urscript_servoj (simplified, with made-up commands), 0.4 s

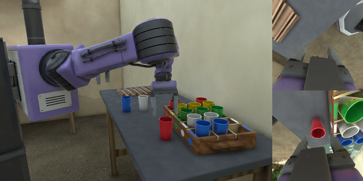R joints 132 66 44 119 -44 -115 29, 402 -341 115, -17 -25 -95, 82 -58 0, 75. L joints 68 62 122 99 -51 -130 6, 512 333 129, 0 0 -100, -96 -26 0, 74. Torso joints 693. Base. Camera -138 -830 384, 61 75 -24, 77 -63 -3
right: servoj([2.3006, 1.1501, 0.7743, 2.0786, -0.7612, -2.0131, 0.5071])
right: rq_move(51)
left: servoj([1.1873, 1.0785, 2.1250, 1.7311, -0.8978, -2.2659, 0.1012])
left: rq_move(53)
set_torso([0.693])
set_base([0.000, 0.000, 0.0000])

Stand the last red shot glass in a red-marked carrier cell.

right: servoj([2.3536, 1.4214, 0.8036, 2.1551, -0.8877, -1.8673, 0.4894])
left: servoj([1.1869, 1.0782, 2.1250, 1.7303, -0.8987, -2.2657, 0.1004])
set_base([0.000, 0.000, 0.0002])
